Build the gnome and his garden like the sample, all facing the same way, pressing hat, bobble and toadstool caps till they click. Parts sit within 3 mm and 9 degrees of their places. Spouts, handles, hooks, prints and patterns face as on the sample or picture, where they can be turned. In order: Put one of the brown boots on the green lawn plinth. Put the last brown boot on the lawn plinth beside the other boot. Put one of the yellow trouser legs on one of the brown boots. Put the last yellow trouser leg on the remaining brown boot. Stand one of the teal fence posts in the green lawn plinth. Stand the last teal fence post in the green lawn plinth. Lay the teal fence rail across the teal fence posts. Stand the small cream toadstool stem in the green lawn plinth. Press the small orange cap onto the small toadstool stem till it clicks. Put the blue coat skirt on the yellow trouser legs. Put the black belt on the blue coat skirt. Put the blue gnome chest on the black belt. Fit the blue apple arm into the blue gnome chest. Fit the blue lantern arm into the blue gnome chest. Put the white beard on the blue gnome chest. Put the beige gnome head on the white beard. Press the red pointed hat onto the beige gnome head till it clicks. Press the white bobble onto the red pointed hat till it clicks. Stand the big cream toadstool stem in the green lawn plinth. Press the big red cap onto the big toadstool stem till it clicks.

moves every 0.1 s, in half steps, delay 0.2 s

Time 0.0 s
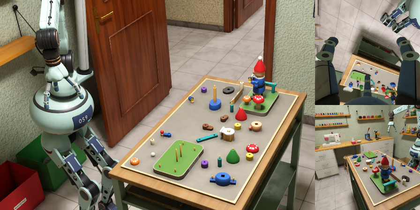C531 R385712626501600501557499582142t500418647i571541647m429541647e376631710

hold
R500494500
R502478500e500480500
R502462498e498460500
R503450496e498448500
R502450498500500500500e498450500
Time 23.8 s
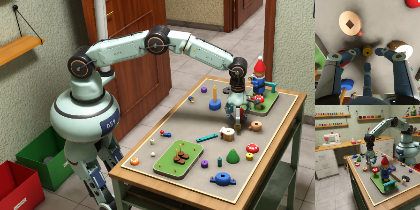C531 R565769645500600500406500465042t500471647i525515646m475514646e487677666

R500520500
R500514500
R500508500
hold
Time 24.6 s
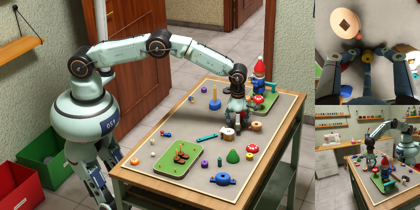C531 R565776645500600500406500465041t500472647i525515646m475514646e488681666

Rt500502499i499499499m501499499
Rt500506497i494496496m506497496
Rt500511496i489494494m511494494
Rt500512495i486492493m514492493
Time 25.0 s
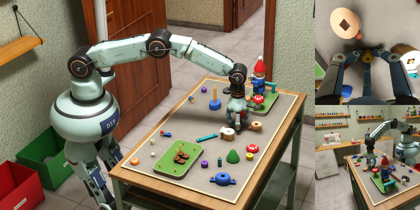C531 R565775645500600500406500465026t500480647i519511647m481510647e488681666

hold
hold
hold
R498472498
R495442495
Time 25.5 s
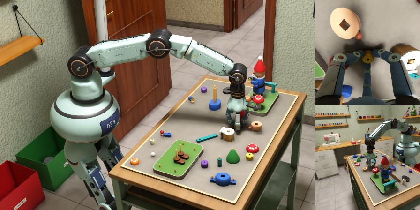C531 R565776645500600500406500465023t500482646i518511646m482510646e488681666

R479416484
R457410467500502500500
R435418449
R415434433
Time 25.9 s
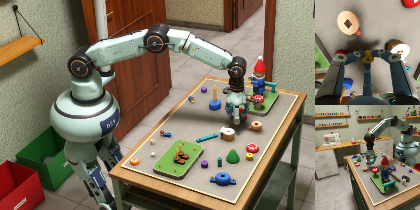C531 R563765644500600500406500465023t500482646i518511646m482510646e485672665

R405452425500502500500
R401466422
R399476421498500500500
R399480419m514493493
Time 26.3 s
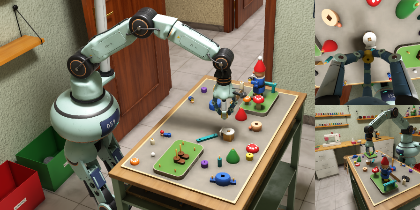C531 R546750630501600500406501467023t500482646i518511646m482510646e472653660

R399482421
R397484419500502502500
R397490419
R401498420498502500500
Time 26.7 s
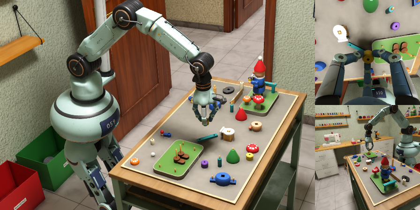C531 R522745611502600499406502467023t500482646i518510646m482510646e456640652

R407512425
R420526438
R449538460
R474540479
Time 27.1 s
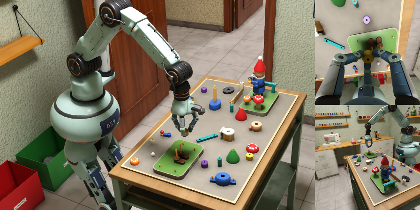C531 R503745596503600499405502468023t500482646i518510646m482510646e448637647

R489528492
hold
R500500500
hold
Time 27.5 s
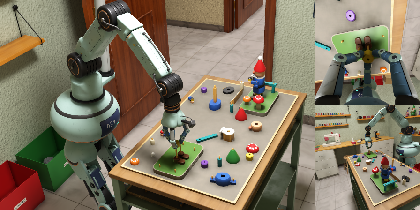C531 R496753590502600499405502468023t500482646i518510646m482510646e447639642

hold
R500506498500500498500
R500512498501500496500
R500520498
R502526500
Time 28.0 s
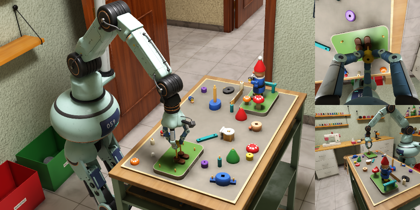C531 R496753590503600499405502468023t500482646i518510646m482510646e447639642

R502532500
R500532500
R500532500
R500530500i486493493m514494494
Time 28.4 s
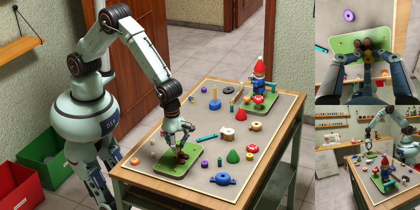C531 R496759590504600499405503468023t500482646i518510646m482510646e449642640

R500526500
R500516500
R500508500
hold
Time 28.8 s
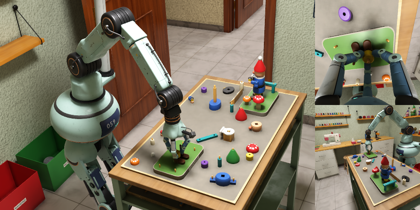C531 R496765590504600499405503468023t500482646i518511646m482510646e451645638

hold
Rt500507497i489494495m511495495
R502500498t500502499i496498499m504498499
Rt500499500i501501500m499501500
Rt500497500i503501500m497502500
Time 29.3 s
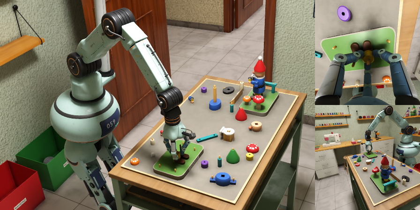C531 R496766590504600499405503468023t500482646i518511646m482511646e451645638

R500500500t500497500i503501500
hold
Rt500497500i500500499
Rt500497500i500499500
R500496500
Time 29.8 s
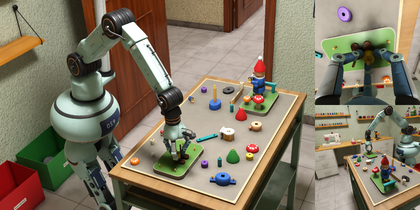C531 R496766590504600499405503468031t500478647i521512647m479513646e451645638

R500476500
R502452498
R513436498
R531434500t500495500i505503500m496502500
R565444502
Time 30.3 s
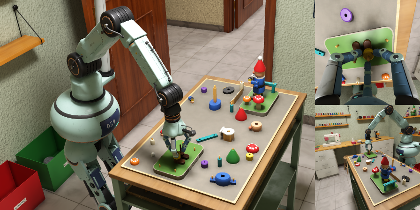C531 R497759589504600499405503468032t500476647i521512647m479513646e449641641

R593460502
R612476501
R618488500
R622496501499504496500
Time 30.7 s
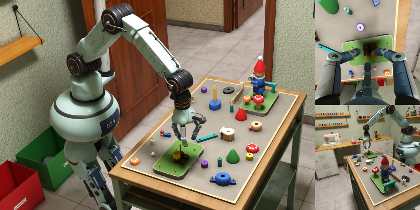C531 R512748590504600499405503468042t500471647i525514647m475514646e456646642

R624500502497508493500
R620506503494516489500
R618516502492522486500
R614530502491526484500
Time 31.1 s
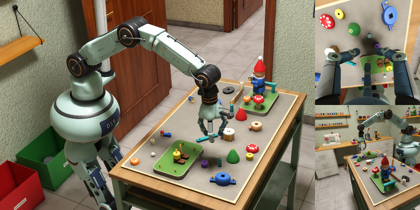C531 R535747590505600498405504471042t500471647i526515647m475515646e466659641

R606548500491526482500
R581562501493522482500
R557572501495520485500
R533564498496514487500
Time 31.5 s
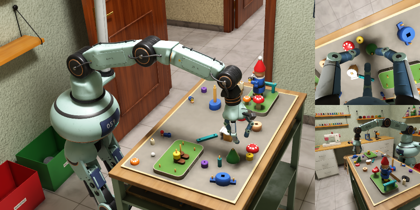C531 R559753591514599491402513487042t500471647i526515647m475515646e478681642

R515552497496508491500
R505526497
R502508498
hold
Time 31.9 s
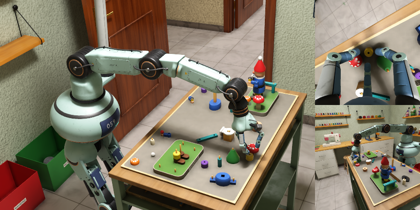C531 R568766591521597486402520498042t500471647i526515647m475515646e481693643

hold
R498516500
R498530502
R498534502
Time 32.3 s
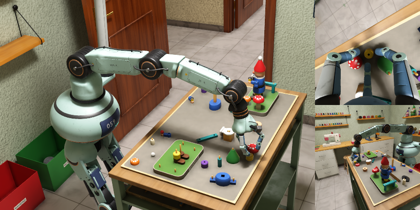C531 R568768591521597486402521498042t500471647i526515647m475515646e481693643

R500526502502500500500
R500520502
R500516500
hold
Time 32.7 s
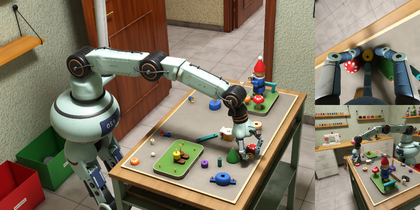C531 R568774591521597487402521498042t500471647i526515647m475515646e481697643

hold
R500502500t500506500i494497500m505497500
Rt500512500i489494500m510494500
R500500500t500512500i489494500m510494500
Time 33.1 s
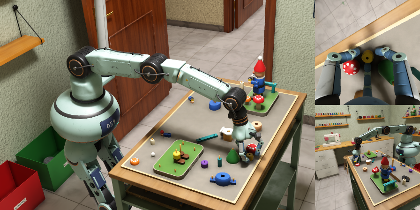C531 R568776591521597487402521498042t500471647i526515647m475514646e481698642

Rt500502499i497498499m503499499
Rt500505497i492495496m507496496
Rt500509495i487492492m512493493
Rt500511495i486492492m513493493
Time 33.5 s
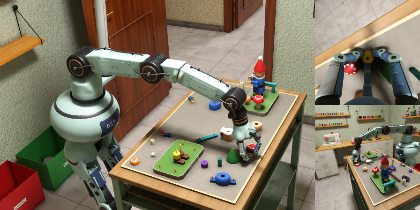C531 R568776591521597487402521498026t500480647i519511648m481511647e481697642

Ri487492493m512493494
Rt500510496
hold
hold
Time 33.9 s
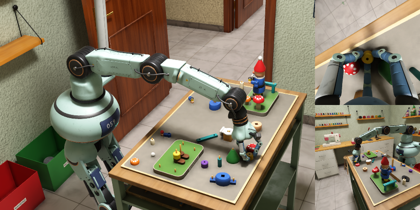C531 R568776591521597487402521498024t500480646i517510646m482510646e481698642

R500476500500498500500
R496448499500492500500
R484420501502480502500
R465406501501470504500
R440408503501460506500
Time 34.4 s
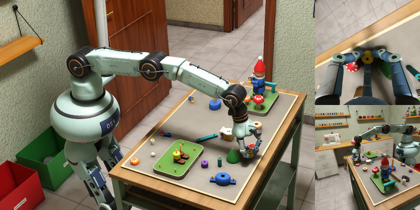C531 R568770591522597487402521495024t500480646i517510646m482510646e481693642

R415424508501454506500
R395448508501450504500
R384468510501446504500
R378486509501444504500
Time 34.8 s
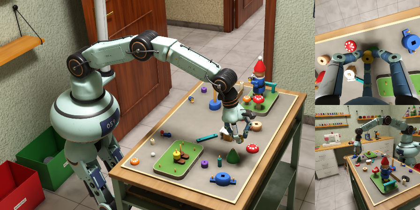C531 R555752592521597493407518468024t500480646i517510646m482510646e472668642

R378498509502446502500
R376506509502448500500
R378510509502450500500
R388514509502458500500
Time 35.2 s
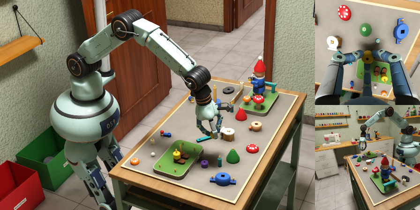C531 R530748594521598502427517434024t500480646i517510646m482510646e458647643

R403516508502466500500
R429522507502476500500
R455526503502484500500i489491494m512494495
R478518500
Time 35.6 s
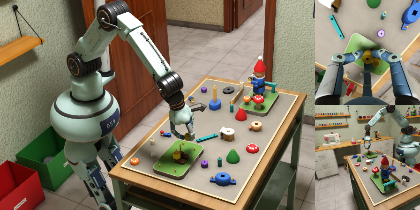C531 R506750596521597509451519415024t500480646i517510646m482510646e446638643

hold
R500500502500500502500
hold
hold
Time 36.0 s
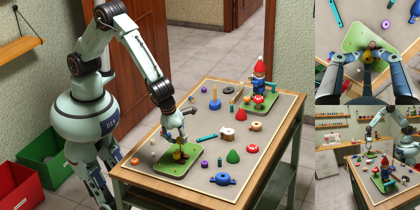C531 R500754597521597511458519411024t500480646i518510646m483510646e445638642

R502504498
R502510498500498502500
R500518500
R500526502
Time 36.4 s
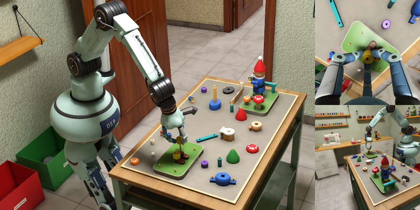C531 R500754597520597511458519411024t500480646i518510646m483510646e445638641

R500530500
R500532500
R500532500
R500530500
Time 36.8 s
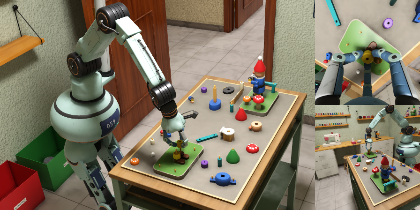C531 R500759597519598511458518411024t500480646i518510646m483510646e447641640

R500524500
R500518500
hold
R500502500
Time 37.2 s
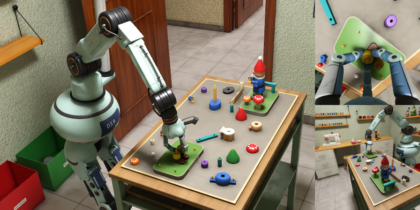C531 R500765597519598511458519411024t500480646i518510646m483510646e449644638

hold
hold
Rt500505498i494496497m506496497
R500500498t500499500i499500500m501500500
Rt500498500i502501500m498501500
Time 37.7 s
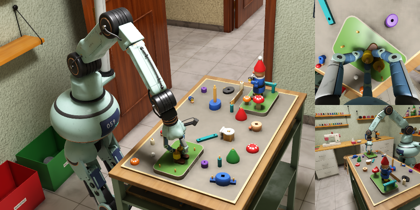C531 R500766597519598511458518411024t500480646i518509646m483510646e449644637

Rt500496500i503502500m497502500
hold
hold
Rt500499500i501501500m499501500
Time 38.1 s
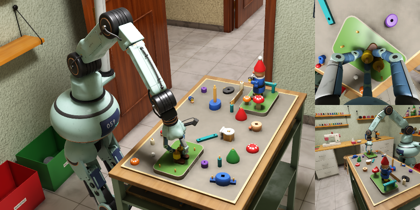C531 R500766597519598511458518411030t500477646i520511646m480511646e449644637

Rt500499500i501501500m499501500
R500494500m499501500
R500474500
R502454500
R506442511
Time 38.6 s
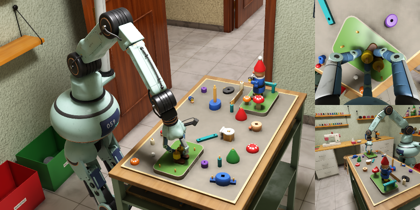C531 R500766597519598511458518411034t500475646i522512646m479513646e449644637

R513440529500502502500
R524454564499506504500t500503499i495498498m504498499
R537474593499508506500t500503500i498499500m502499500
R546490611500510508500t500503499i496498499m504498499
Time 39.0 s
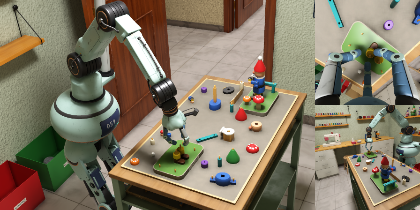C531 R502753601518598510457518411034t500475646i522512646m478513646e446636646

R547498615500510508500t500500501i500500501m500500501
R550504611499510506500t500502500i496498499m503498499
R554506610499512506500t500498501i501501501m498500501
R563506608498512508500t500499501i501501501m499500501
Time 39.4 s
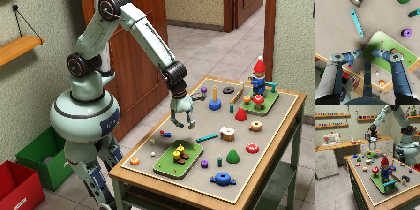C531 R510751622514599509450514414028t500478646i519511646m481511646e449633655

R568506603498512508500i502501501
R577508598498512508500
R581506589499512506500t500501500
R588506584499512506500
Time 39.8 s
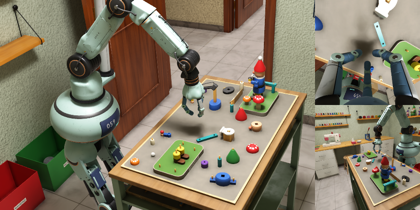C531 R522753645509599505442509419029t500477647i519511647m480511647e456634666

R593506579497512506500
R597508576497510506500
R598510574499510504500
R589512568499508504500
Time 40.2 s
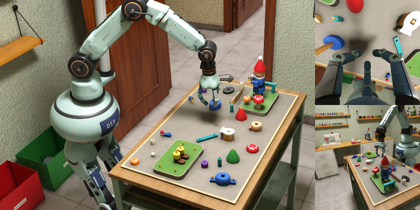C531 R541754663503600503435504424029t500477647i519511647m480511647e468643674

R576516558498506502500
R554524539498504500500
R529528520500502500500
R511518506
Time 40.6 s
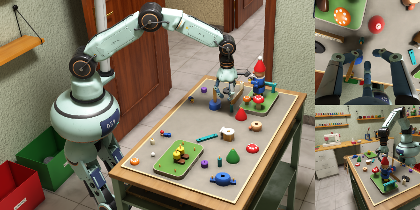C531 R560756678499600501430500428029t500478647i519511647m480511647e481659682

R504506503
hold
hold
R498522498
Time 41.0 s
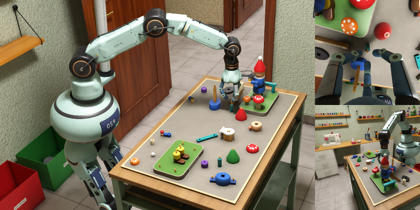C531 R564760681499600501430500429029t500478647i519511647m480511647e484664683

R498544498
R500548500
R500540500
R500532500
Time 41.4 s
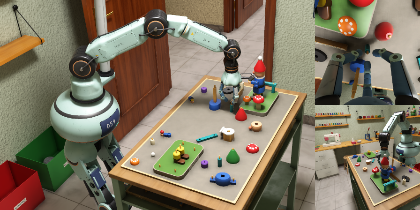C531 R564765681499600501430500429029t500478647i519511647m480511647e485667683

R500524500
R500514500
hold
hold
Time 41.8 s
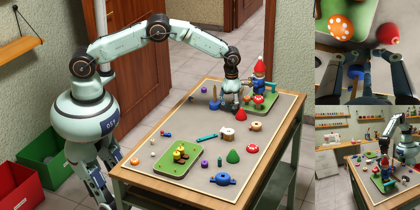C531 R564772681499600501430500429029t500478647i519511647m480511647e487670683

Rt500506500i496497500m505497500
hold
Rt500506500i495497500m505497500
Rt500506500i495497500m505497500
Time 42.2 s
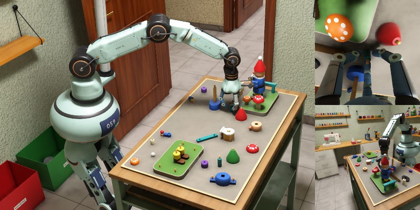C531 R564773681499600501430500429024t500481647i518510647m482510647e487671683

Rt500506500i495498500m505497500
Rt500506500i495497500m505497500
Rt500503498i497498498m504498498
Rt500506496i492495495m509495495
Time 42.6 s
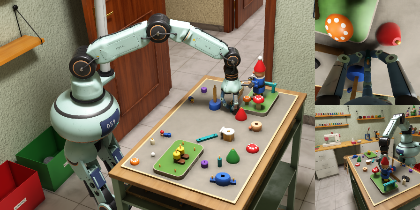C531 R564773681499600501430500429013t500487648i513508647m487507648e487671683

Rt500510493i487492491m514492491
Rt500511494i486492492m514492491
hold
hold
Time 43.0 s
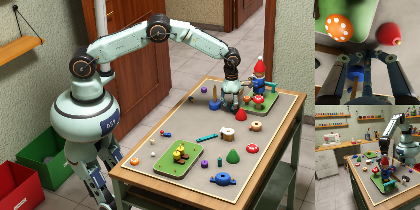C531 R564773681499600501430500429010t500488646i512507646m488506647e487671683

R495476495
R489452484
R470444455
R449450427
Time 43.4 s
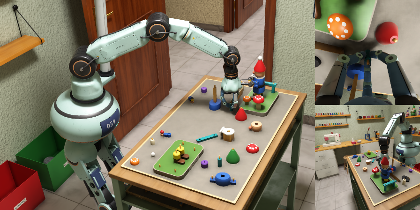C531 R563767679500600501430500429010t500488646i512507646m488506646e485666683

R438456409
R434464400
R431470395500502502500
R429474395
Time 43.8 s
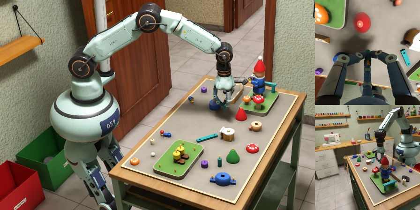C531 R552759664500600501430501429010t500488646i512507646m488506646e479656676

R429476395
R429476395
R430476397
R432476397499502504500
